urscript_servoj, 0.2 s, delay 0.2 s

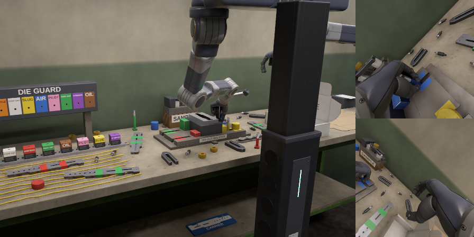R joints 104 85 -93 110 90 -44 -8, 422 -400 299, 15 3 -99, 97 20 15, 52, tips 15 13 124, 24 80 125, 7 80 125, -10 40 66, -21 39 59. L joints -18 33 -53 63 -9 -61 61, 479 -145 54, 7 -2 -100, -97 24 -7, 2, tips 15 -37 124, 24 -54 125, 5 -54 125, -10 -43 56, -22 -42 51. Torso joints 746. Base. Camera -849 816 518, 85 -45 -27, -47 -88 1
servoj([1.8220, 1.4767, -1.6198, 1.9270, 1.5623, -0.7655, -0.1328]) # right
rq_move(117) # right
set_thumb([0.015, 0.013, 0.124]) # right
set_index([0.024, 0.080, 0.125]) # right
set_middle([0.007, 0.080, 0.125]) # right
set_ring([-0.010, 0.040, 0.066]) # right
set_little([-0.021, 0.039, 0.059]) # right
servoj([-0.3122, 0.5819, -0.9308, 1.1072, -0.1506, -1.0599, 1.0578]) # left
rq_move(249) # left
set_thumb([0.015, -0.037, 0.124]) # left
set_index([0.024, -0.054, 0.125]) # left
set_middle([0.005, -0.054, 0.125]) # left
set_ring([-0.010, -0.043, 0.056]) # left
set_little([-0.022, -0.042, 0.051]) # left
set_torso([0.746])
set_base([0.000, 0.000, 0.0000])

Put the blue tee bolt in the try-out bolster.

servoj([1.8222, 1.4757, -1.6206, 1.9263, 1.5619, -0.7651, -0.1336]) # right
rq_move(116) # right
set_index([0.024, 0.081, 0.125]) # right
set_little([-0.022, 0.039, 0.059]) # right
servoj([-0.2072, 0.5160, -0.9475, 1.1969, -0.1664, -1.0585, 0.9905]) # left
rq_move(255) # left
set_thumb([0.013, -0.046, 0.121]) # left
set_index([0.023, -0.051, 0.123]) # left
set_middle([0.005, -0.045, 0.121]) # left
set_ring([-0.011, -0.043, 0.055]) # left
set_little([-0.022, -0.041, 0.052]) # left
